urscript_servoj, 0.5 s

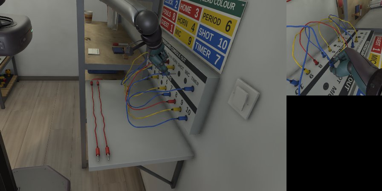R joints -25 80 -74 86 -62 -80 3, 675 -97 275, 64 -27 -72, 0 93 -36, 2, tips 16 36 124, 16 59 126, 7 46 62, -10 43 55, -22 42 51. Torso joints 941. Base. Camera 350 -807 607, 28 81 -51, 96 -25 13
servoj([-0.4298, 1.4046, -1.2928, 1.4954, -1.0838, -1.3899, 0.0500])
rq_move(249)
set_thumb([0.016, 0.036, 0.124])
set_index([0.016, 0.059, 0.126])
set_middle([0.007, 0.046, 0.062])
set_ring([-0.010, 0.043, 0.055])
set_little([-0.022, 0.042, 0.051])
set_torso([0.941])
set_base([0.000, 0.000, 0.0000])

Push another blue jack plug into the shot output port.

servoj([-0.3950, 1.4109, -1.2904, 1.4234, -1.1015, -1.3986, 0.0691])
rq_move(255)
set_thumb([0.017, 0.050, 0.119])
set_index([0.018, 0.044, 0.120])
set_ring([-0.011, 0.043, 0.056])
set_little([-0.021, 0.042, 0.051])
set_base([0.000, 0.000, 0.0005])
